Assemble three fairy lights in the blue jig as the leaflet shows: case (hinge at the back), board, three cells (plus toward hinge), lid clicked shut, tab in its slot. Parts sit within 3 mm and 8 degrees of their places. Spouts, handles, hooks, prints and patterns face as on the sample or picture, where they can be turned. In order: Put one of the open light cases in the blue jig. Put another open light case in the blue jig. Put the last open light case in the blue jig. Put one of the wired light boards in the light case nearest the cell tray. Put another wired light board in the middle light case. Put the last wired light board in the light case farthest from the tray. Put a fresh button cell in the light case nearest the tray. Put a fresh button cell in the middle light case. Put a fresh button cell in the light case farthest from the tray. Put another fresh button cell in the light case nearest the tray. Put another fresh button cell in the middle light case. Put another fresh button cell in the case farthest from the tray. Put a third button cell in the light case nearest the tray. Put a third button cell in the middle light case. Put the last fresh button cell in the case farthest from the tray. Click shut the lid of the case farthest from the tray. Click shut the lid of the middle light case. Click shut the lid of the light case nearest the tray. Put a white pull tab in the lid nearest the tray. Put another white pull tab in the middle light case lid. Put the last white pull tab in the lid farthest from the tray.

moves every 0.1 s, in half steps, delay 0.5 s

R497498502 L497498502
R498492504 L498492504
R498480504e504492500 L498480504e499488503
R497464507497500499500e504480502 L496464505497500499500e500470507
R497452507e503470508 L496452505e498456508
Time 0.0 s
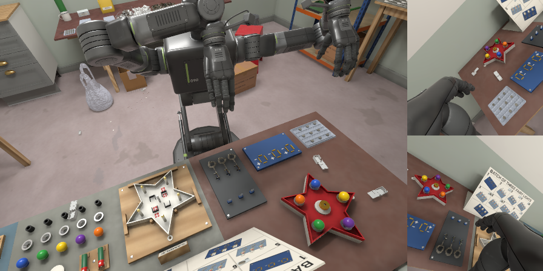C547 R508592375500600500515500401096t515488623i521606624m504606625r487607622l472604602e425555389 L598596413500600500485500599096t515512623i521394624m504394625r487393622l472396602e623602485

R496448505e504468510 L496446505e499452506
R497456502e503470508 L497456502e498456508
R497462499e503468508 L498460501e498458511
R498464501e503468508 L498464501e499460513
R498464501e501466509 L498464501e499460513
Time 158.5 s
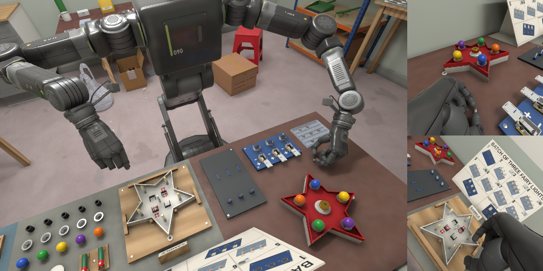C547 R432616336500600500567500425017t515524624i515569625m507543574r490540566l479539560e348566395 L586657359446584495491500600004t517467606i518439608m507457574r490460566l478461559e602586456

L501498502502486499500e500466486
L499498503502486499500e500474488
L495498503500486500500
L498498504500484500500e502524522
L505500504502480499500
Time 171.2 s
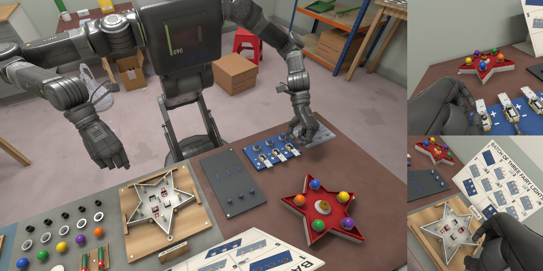C547 R432616336500600500567500425017t515524624i515569625m507543574r490540566l479539560e348566395 L571648371469589466453517587004t518467606i518440608m507457574r491460566l478461559e591612487

L519502519502538492500
L519504519502538489500
L517504520502538489500
L517504520501538490500
L519504519501538490500
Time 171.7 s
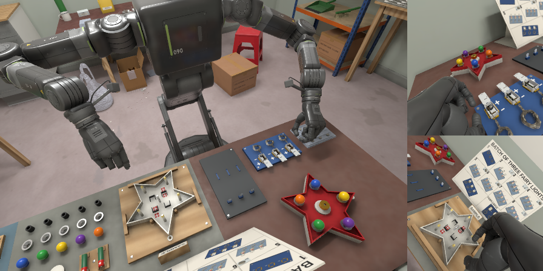C547 R432616336500600500567500425017t515524624i515569625m507543574r490540566l479539560e348566395 L575648376467592479480515597005t518467606i518439608m507457574r491460566l478461559e599599486

L519504519501538490500
L517504520500538488500
L517504520498538489500
L518504522498538489500
L518504522498536489500
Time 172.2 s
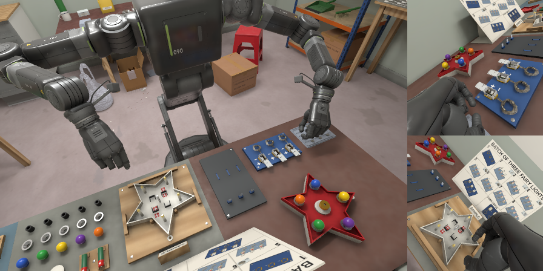C547 R432616336500600500567500425017t515524624i515569625m507543574r490540566l479539560e348566395 L580649382471595492516513598005t518467606i518439608m507457574r491460566l478461559e601595485

L518504522496538490500
L518504522496538490500
L518504522496536490500
L518506522494536490500
L517506523494538490500
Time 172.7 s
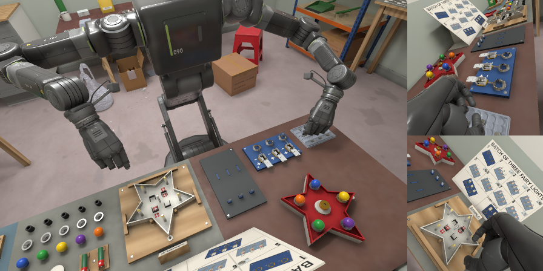C547 R432616336500600500567500425017t515524624i515569625m507543574r490540566l479539560e348566395 L586651387479598500549511586005t518467606i518439608m507457574r491460566l478461559e600596482

L517504520493536493500
L517506520494534494500
L513510518494528494500
L510514512497520495500
L505514508498512497500
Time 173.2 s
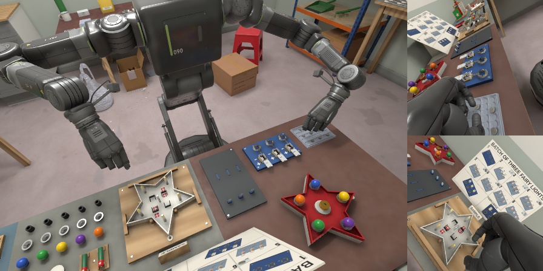C547 R432616336500600500567500425017t515524624i515569625m507543574r490540566l479539560e348566395 L590652393487599502574508567005t518467606i518439608m507457574r491460566l478461559e600597479

L502510503
L500506500
hold
hold
hold
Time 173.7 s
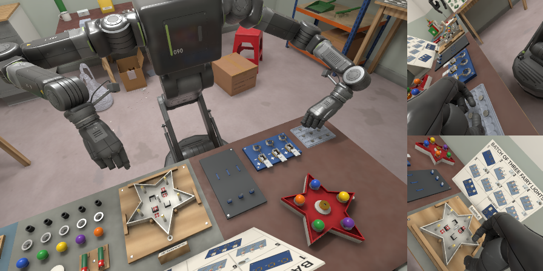C547 R432616336500600500567500425017t515524624i515569625m507543574r490540566l479539560e348566395 L595655398494600498591506540005t518467606i518439608m507457574r491460566l478461559e600598477

L499500503
L499500506
L498502508
L496506509500502500500
L496508509
L499508506
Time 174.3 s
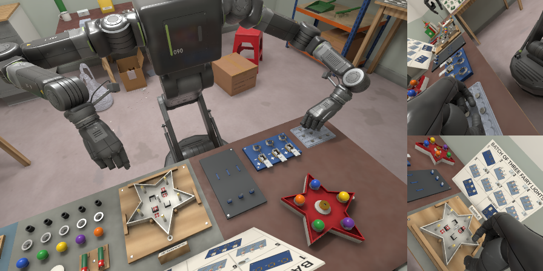C547 R432616336500600500567500425017t515524624i515569625m507543574r490540566l479539560e348566395 L595657398495600497592506538005t518467606i518439608m507457574r491460566l478461559e600599477

L501506502
L500506500
L500506500
hold
hold
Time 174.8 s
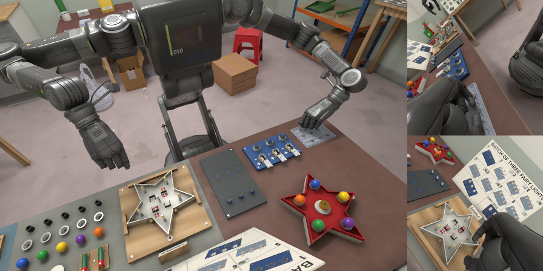C547 R432616336500600500567500425017t515524624i515569625m507543574r490540566l479539560e348566395 L595658400495600498593506537005t518467606i518439608m507457574r491460566l478461559e600599479

Lt500500501
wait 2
Lt500496500i501505500
hold
Lt500496500i501505500
Lt500501500i500501500
L500502500t500500499i500502498m500500499r499500499l500500499
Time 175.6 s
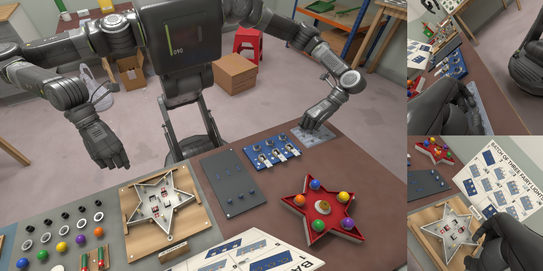C547 R432616336500600500567500425017t515524624i515569625m507543574r490540566l479539560e348566395 L595660400495600498593506537004t518467606i518439608m507457574r491460566l478461559e599599479

Li500503498m500500497r499500497l501500497
L500500500t500498499
Lt500498500m500500497r500500497
L500494500m500500497r500499497l500499498
L499484498m500500497
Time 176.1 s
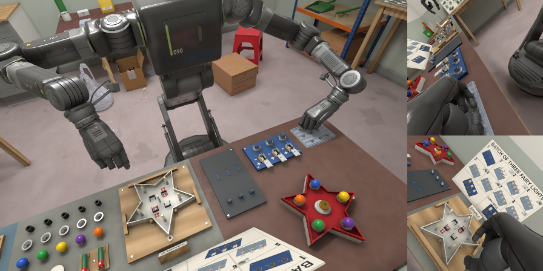C547 R432616336500600500567500425017t515524624i515569625m507543574r490540566l479539560e348566395 L595659400495600498593506537000t518465606i519443608m507457574r491460566l478461559e599599479

L497478492504494502500
L495476482509488504500m500499498r500499499l500500499
L491482470513480506500
L487490461516474507500
L486496455520470509500
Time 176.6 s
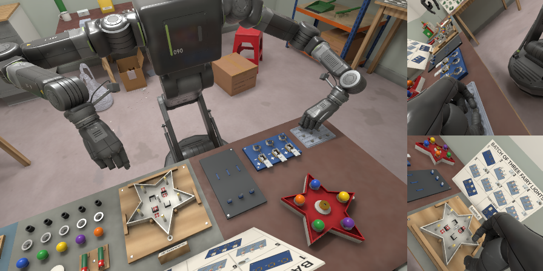C547 R432616336500600500567500425017t515524624i515569625m507543574r490540566l479539560e348566395 L595659400495600498593506537000t518465606i519443608m507457570r490460561l479460556e599599479

L485496453520470509500
L485496453519470512500
L486496455517468513500
L486498455516468514500
L487498456516470514500
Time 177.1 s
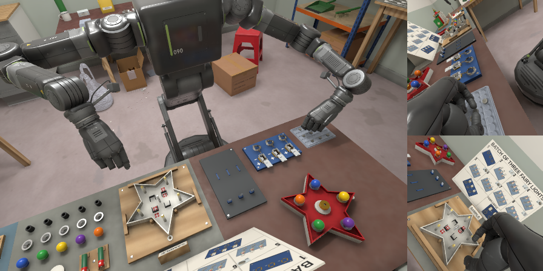C547 R432616336500600500567500425017t515524624i515569625m507543574r490540566l479539560e348566395 L592655394490599507585505553001t518465606i519443608m507456567r490459560l478460555e599600474

L487498456517470515500
L487498456515468516500e491502468
L487498456512468516500
L488498458511468517500
L487502461509472518500
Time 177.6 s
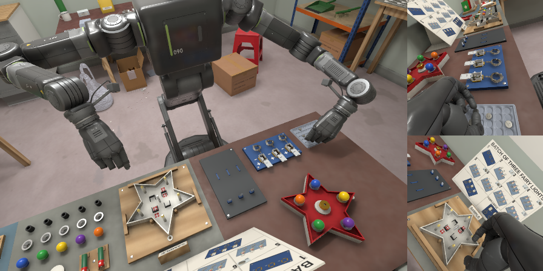C547 R432616336500600500567500425017t515524624i515569625m507543574r490540566l479539560e349566395 L588654382474595519566503575001t518465606i519443608m507456567r490459560l478460554e597603463

L490504466508476516500
L492506477505482511500
L495508489503490505500
L498508497501496502500
L500502500
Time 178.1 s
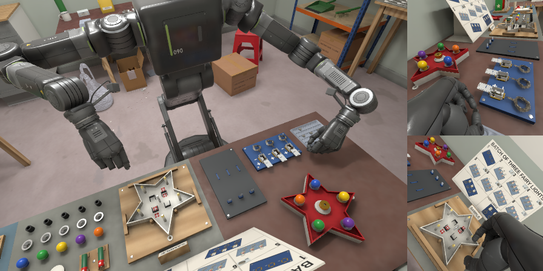C547 R432616336500600500567500425017t515524624i515569625m507543574r490540566l479539560e348566395 L583654370454586521541500591001t518465606i519443608m507456567r490459560l478460554e594605454

hold
hold
hold
hold
L497504502
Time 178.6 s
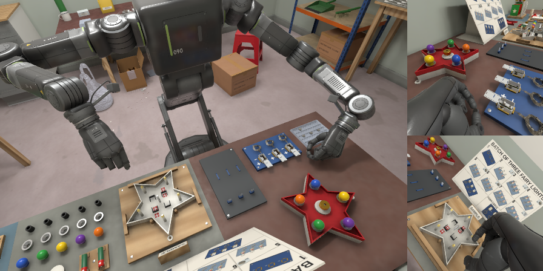C547 R432616336500600500567500425017t515524624i515569625m507543574r490540566l479539560e348566395 L582656365445582518531499595001t518465606i519443608m507456567r490459560l478460554e591607450

L495508503
L492510505
L492508505
L490504504
L492500503
L495498503
L495498503t500497498i500502500m500500501
L497500502
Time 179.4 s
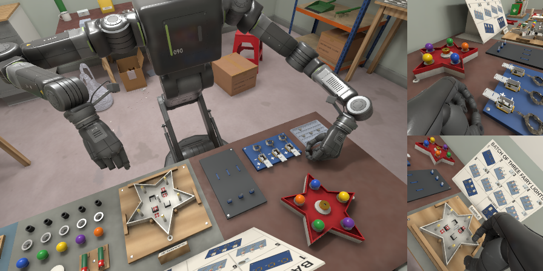C547 R432616336500600500567500425017t515524624i515569625m507543574r490540566l479539560e348566395 L581657366445582518531500595001t518465606i519443608m507456567r490459560l478460554e591608451

L497502502
L497500502
hold
L498498501
hold
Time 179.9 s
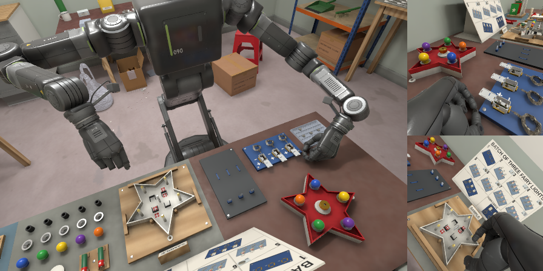C547 R432616336500600500567500425017t515524624i515569625m507543574r490540566l479539560e348566395 L579658366445582518531500595001t517465606i518443608m507456567r490459560l478460554e591609452

hold
hold
L503498501
L509496499
L514496491500502500500
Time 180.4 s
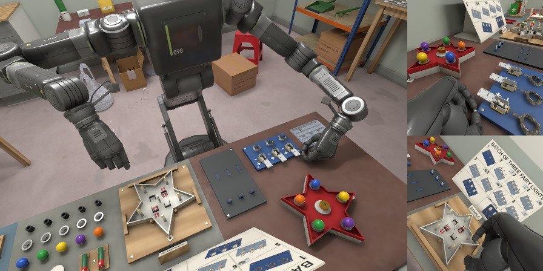C547 R432616336500600500567500425017t515524624i515569625m507543574r490540566l479539560e348566395 L578658367445582518531500595000t517465606i518443609m507456568r490459560l478460554e591609453

L516498485500504500500
L517500478501506502500
L517500475501508502500
L518500472500508500500
L517500475500508500500
L513500483500506500500
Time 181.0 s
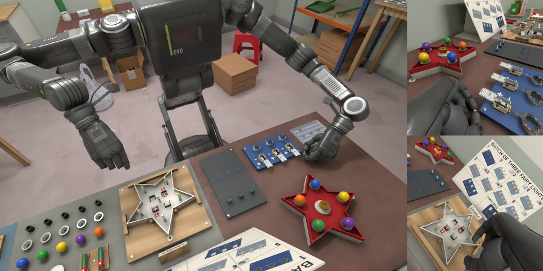C547 R432616336500600500567500425017t515524624i515569625m507543574r490540566l479539560e348566395 L580658366445582518531500595000t517465606i518443609m507456568r490459560l478460554e590608451

L505500490
L502502496500502500500
L501502502
Lt501499500i501503498
hold
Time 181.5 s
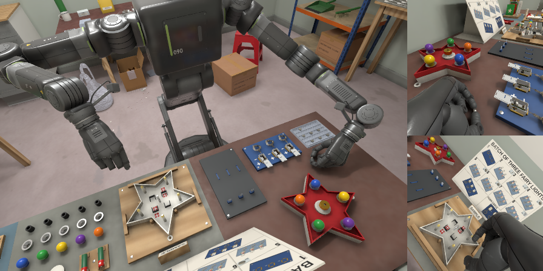C547 R432616336500600500567500425017t515524624i515569625m507543574r490540566l479539560e348566395 L584659359446581522537500593000t517465606i518443609m507456568r490459560l478460554e586604436

hold
hold
hold
hold
hold
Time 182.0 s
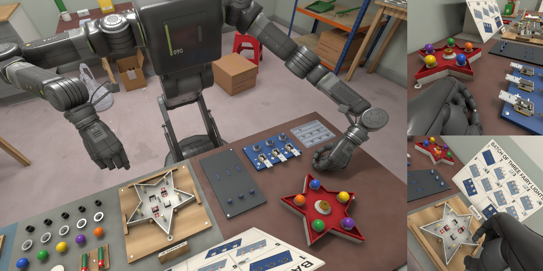C547 R432616336500600500567500425017t515524624i515569625m507543574r490540566l479539560e348566395 L585659358446581523539500592000t518465606i518443609m507456568r490459560l478460554e584602431

hold
Li500501499
Lt499500500i500501500
Lt500501500i500499500
Lt500502500i500498500
Lt500503500i500497500
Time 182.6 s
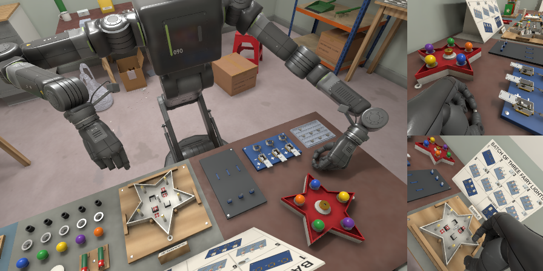C547 R432616336500600500567500425017t515524624i515569625m507543574r490540566l479539560e348566395 L585659358446581523539500592001t518465606i519443608m507456568r490459560l478460554e584602431

Lt500502500i500497500m500500501r500500501l500500501
Lt500499500m500500503r500500502l500500502
L499496503i499499500m500501504r500500503l500500503
L499492503500498500500m499501504
L502490503500494500500r500500502
L502490503499488498500m500500502r500500502l501500501
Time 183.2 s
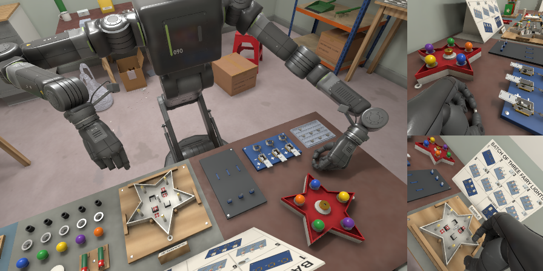C547 R432616336500600500567500425017t515524624i515569625m507543574r490540566l479539560e348566395 L585659358446581523539500592003t518467606i519442608m507456568r490459560l478460554e584602431

L503490505498480497500t499500500l501500501
L502490506498472497500
L503494508498466497500r500501501l500501501
L503496508498462497500e525510577
L502496506500462496500r500501501
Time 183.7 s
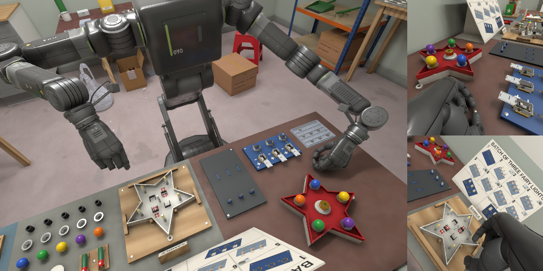C547 R432616336500600500567500425017t515524624i515569625m507543574r490540566l479539560e348566395 L585658358446581522537499593003t518466606i518440608m506457573r490459563l478460557e585603433

L500496507500462496500
L500496507500460496500
L502496506501460497500
L502498506501462497500
L502498506501462494500
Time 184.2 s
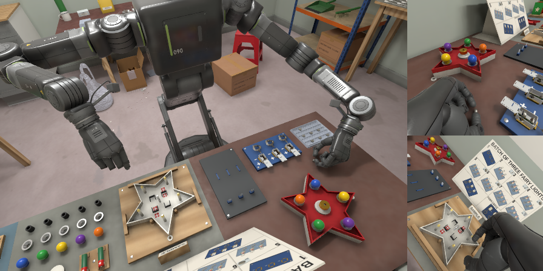C547 R432616336500600500567500425017t515524624i515569625m507543574r490540566l479539560e348565395 L586657359445583507512500599003t517466606i518440608m507457574r490459565l478461559e591608451

L500496504501462494500
L498496504501460497500
L500498504501460497500
L500498504502462496500
L500496504502460496500
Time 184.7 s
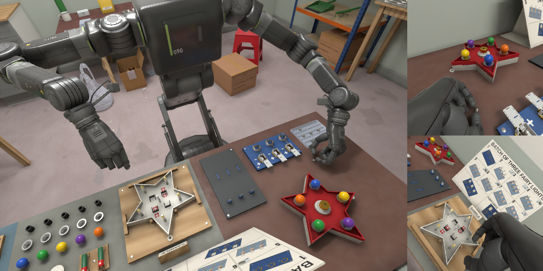C547 R432616336500600500567500425017t515524624i515569625m507543574r490540566l479539560e348565395 L586656360449585488476500597003t517466606i518440608m507457574r490460566l478461559e595606466

L501496502503460498500
L501496502505460497500
L502496503504460495500
L502498503502460496500
L501498502503464498500
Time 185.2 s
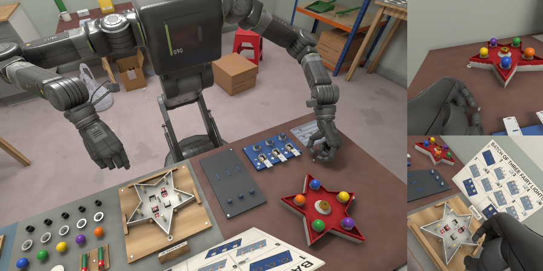C547 R432616336500600500567500425017t515524624i515569625m507543574r490540566l479539560e348565395 L586656360460588473444500583003t517466606i518440608m507457574r490460566l478461559e596606472

L499498503503468498500
L499498503503474498500e488514481
L498500501502482499500
L502498499502490499500
hold
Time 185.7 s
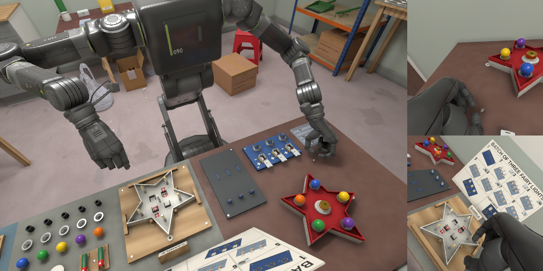C547 R432616336500600500567500425017t515524624i515569625m507543574r490540566l479539560e349565395 L587655361475590463418500557003t517466606i518440608m507457574r490460566l478461559e591614471

hold
hold
hold
L497502495t500498500i500502500
L494504490500502500500t500498499i500502499
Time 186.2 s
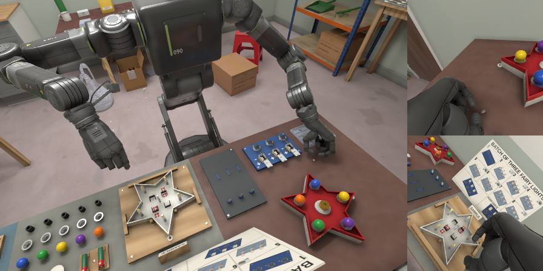C547 R432616336500600500567500425017t515524624i515569625m507543574r490540566l479539560e349566395 L587655361484591461408500539003t517466606i518440608m507457574r490460566l478461559e587618467

L491506486t500499500i500502500
L493506485500502500500t500500499i500502499
L495508489t500499499i500502499m500500497r500500498l501499498
L498508497t500501500i500501500m499500500r500500501l501500500
L500508500t500499500i500502499m500500499r500500499l501500499
L501506502t500500501i500499501m500500502r500500501l500500501
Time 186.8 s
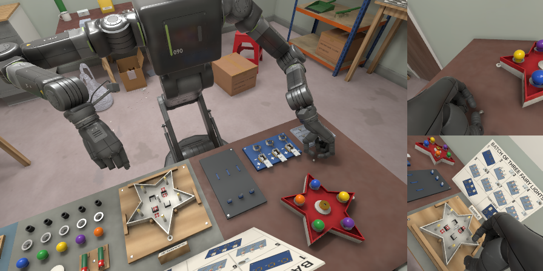C547 R432616336500600500567500425017t515524624i515569625m507543574r490540566l479539560e348566395 L587656359484591461408500540001t517465606i518441608m507457574r490460566l478461559e587618466

Ll500500501
hold
hold
Lt500496500i500505500
hold
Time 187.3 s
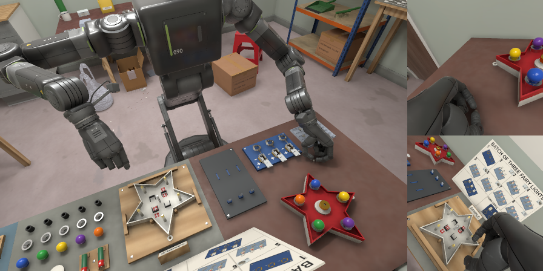C547 R432616336500600500567500425017t515524624i515569625m507543574r490540566l479539560e348566395 L585658357483591462408500540000t517465605i519443607m506457573r490460565l479461558e585619464

Li500505500
Lt500497500i500504499
Lt501500499i501503498m500500499
L500498500t501499499m500500497r500500497l500500498
L500492500t501499498
L500482500t500497498i500503499m500500497r500500497l500500497
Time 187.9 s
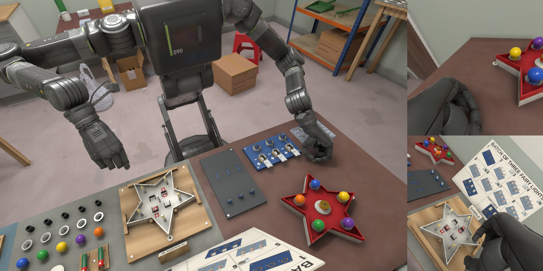C547 R432616336500600500567500425017t515524624i515569625m507543574r490540566l479539560e348566395 L585658358483591462408500540000t517462606i519445609m507457574r490460566l479461559e585620464

L501474502500502500500m500500497r500499498
L497466502500504500500
L486466504499510498500r500499498l500499499
L472472508498518497500
L461484513495526496500
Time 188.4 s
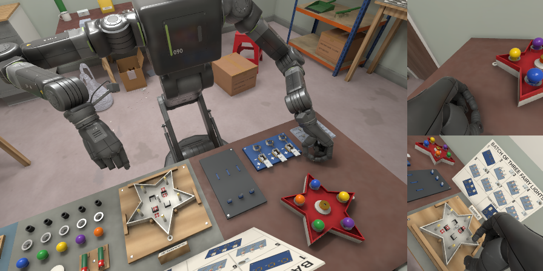C547 R432616336500600500567500425017t515524624i515569625m507543574r490540566l479539560e348566395 L585657357483591462408500540000t518463606i519446608m507457571r490460563l479461558e585619464

L451492517494532494500
L447496517493536493500e515486531
L445496518491536494500e514484529
L447496517492534495500e512486526
L447496517492536495500
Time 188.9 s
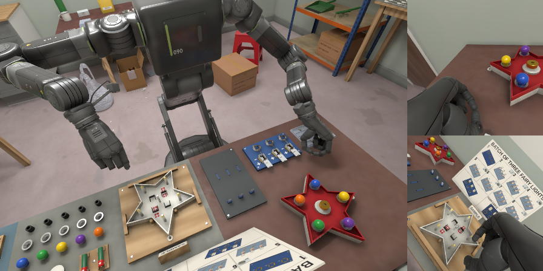C547 R432616336500600500567500425017t515524624i515569625m507543574r490540566l479539560e348566395 L581650359481591462413502549000t517463606i519446608m507457569r490459561l478460555e588617465

L450498515492534495500
L455500514493530497500
L467504511494522499500
L481504507496514500500
L492504503497506499500
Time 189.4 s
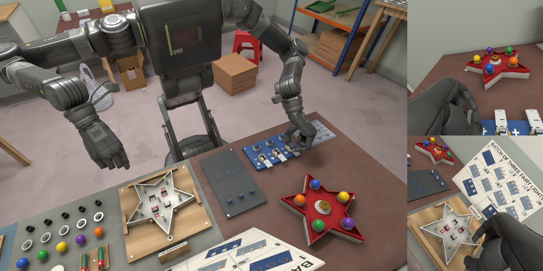C547 R432616336500600500567500425017t515524624i515569625m507543574r490540566l479539560e348566395 L566649363475589463433511573000t517463606i519446608m507457569r490459561l478460555e591614473

hold
hold
hold
hold
hold
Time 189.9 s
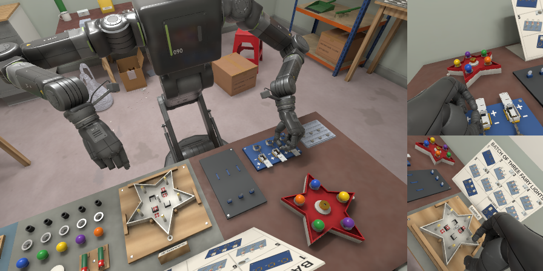C547 R432616336500600500567500425017t515524624i515569625m507543574r490540566l479539560e348566395 L557649366469588464450517585000t517463606i519446608m507457569r490459561l478460555e592612477

hold
hold
L502498499
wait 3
L492502498
L485506495500502500500
L484510493
L488512496
L494512499
L500510500
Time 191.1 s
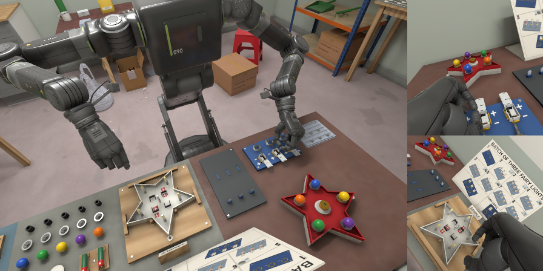C547 R432616336500600500567500425017t515524624i515569625m507543574r490540566l479539560e348566395 L557649366470588464450517585000t517463606i519446608m507457569r490459561l478460555e592612477

L502508499
L500506500
L501504502
L501504502
hold
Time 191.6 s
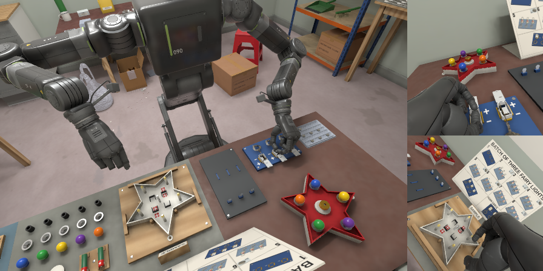C547 R432616336500600500567500425017t515524624i515569625m507543574r490540566l479539560e348566395 L554652365469588465451517585000t517463606i519446608m507457569r490459561l478460555e590615475

hold
Lt500498499i500501499
Lt500500501i500501500
Lt500501500i500499500
Lt500502500i500498500
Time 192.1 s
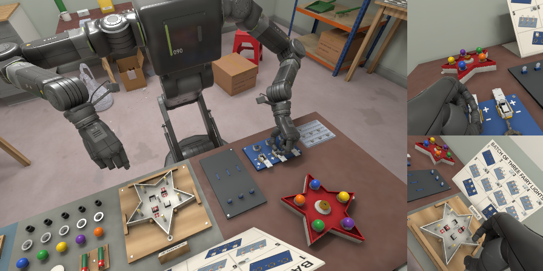C547 R432616336500600500567500425017t515524624i515569625m507543574r490540566l479539560e348566395 L554654365469588464451517585000t517463606i519446609m507457569r490459561l478460555e589616475

L502498499
L502496499i500499500
L503490501
L508484502i500498499m500500502r500500502l500500501
L514480503t500499500i500499499r500501503l501501502
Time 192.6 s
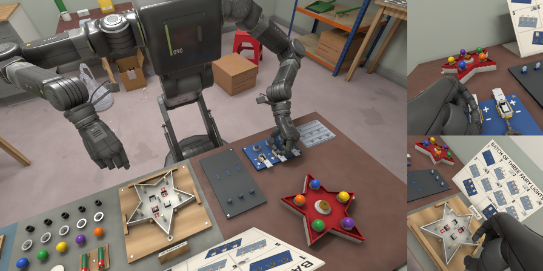C547 R432616336500600500567500425017t515524624i515569625m507543574r490540566l479539560e348566395 L554654365469588465451517585000t518462606i519446609m507457569r490459561l478460555e589616475

L518482505m500499503l501501503
L515488505m500500502r500501503
Lm500500502l500500502
Lm499500502r500500502
L500498500
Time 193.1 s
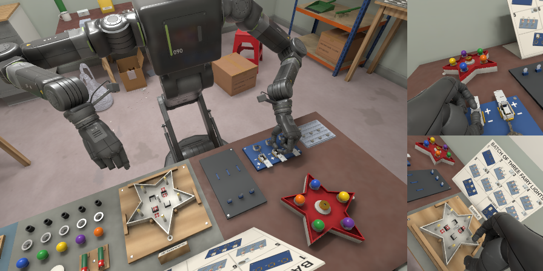C547 R432616336500600500567500425017t515524624i515569625m507543574r490540566l479539560e348566395 L555652365469588465451517585000t518464606i519444608m507457570r490459562l478460556e590615475

Lm500500502
Lm500500501
hold
L501496502t500504500i499496500
L503492501500502500500
L507488503502508499500
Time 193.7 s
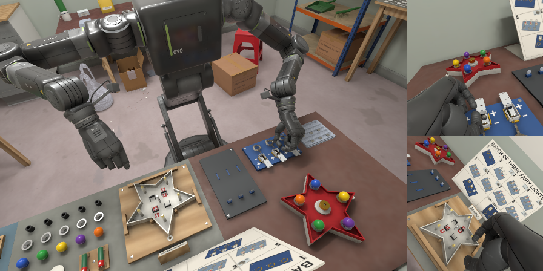C547 R432616336500600500567500425017t515524624i515569625m507543574r490540566l479539560e348566395 L557650366469588465451517585000t518463606i519443608m506457573r490460566l479461559e592612477

L510488508503514498500
L515492512504522495500i500499500
L521498518505532492500
L524502520505536492500
L526504522505536492500
L524504520504538491500
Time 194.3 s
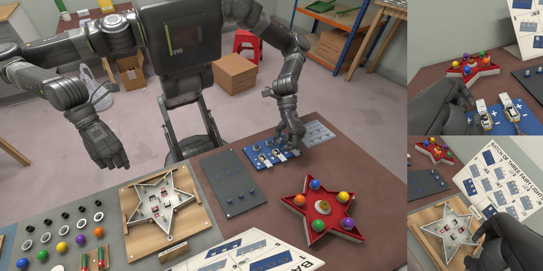C547 R432616336500600500567500425017t515524624i515569625m507543574r490540566l479539560e348566395 L558648366469589467454517587004t518467606i518440608m506457574r490460566l479461559e593611477

L524502520504538491500
L524502520504536491500
L523504521502536489500
L521504522502538489500
L521504522501538490500
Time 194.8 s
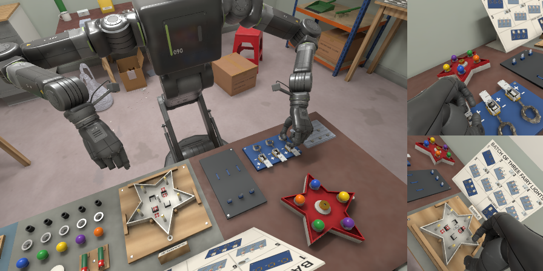C547 R432616336500600500567500425017t515524624i515569625m507543574r490540566l479539560e348566395 L563648371467592478480515597004t518467606i518439608m506457574r490460566l479461559e600597479

L520504520499538491500
L521504522498540489500
L521504522498538489500
L521504522498538489500
L521504522498538489500
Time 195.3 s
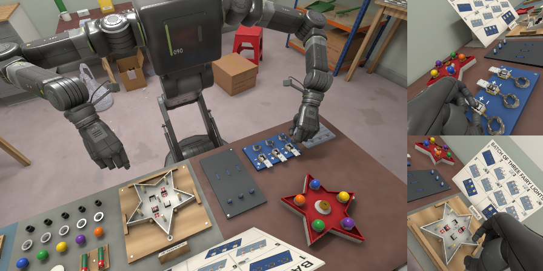C547 R432616336500600500567500425017t515524624i515569625m507543574r490540566l479539560e348566395 L570650378472596493518513598004t518467606i518439608m506457574r490460566l479461559e603589479

L523506521498538489500
L523506521496538490500
L521504522495538492500
L522504524494538490500e501496494
L522504524494536490500e503494493
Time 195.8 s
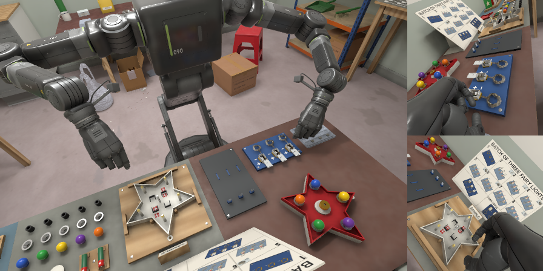C547 R432616336500600500567500425017t515524624i515569625m507543574r490540566l479539560e348566395 L576651384479598500551511585004t518467606i518439608m506457574r490460566l479461559e603590478

L524504523495536492500
L521506522494536494500
L516508518494530494500
L513514513495522496500
L508514509498512497500
